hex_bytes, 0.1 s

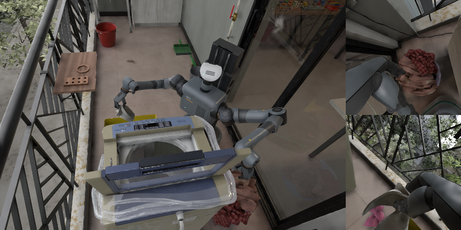R -300 1252 1064, 14 97 -19, -85 2 -52, 3, tips 27 40 123, 25 63 128, 6 56 119, -13 46 114. L 463 1069 491, -21 81 54, -63 -54 56, 90, tips 17 8 123, 28 -97 126, 6 -101 125, -17 -101 121. Base. Camera 1770, 7 77 63, 100 -9 0

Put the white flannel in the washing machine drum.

8EC87076D7C685D795FFF8008008008008008008007F38038008008008008008008008008000EF800800800800800800800800800800800800800800800
